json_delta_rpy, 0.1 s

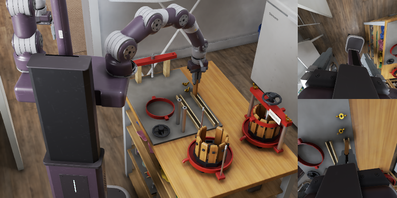R 403 -523 124, 0 0 -100, 43 -90 0, 11. L 347 225 386, 0 0 -100, 0 -100 0, 94. Base. Camera -1302 -405 1408, 77 6 -64, 8 -100 1

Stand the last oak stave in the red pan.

{"right": {"position": {"x": -0.5, "y": -0.3, "z": 9.9}, "rotation": {"roll": 0.1, "pitch": 0.1, "yaw": -0.5}, "grip": 0.00}}
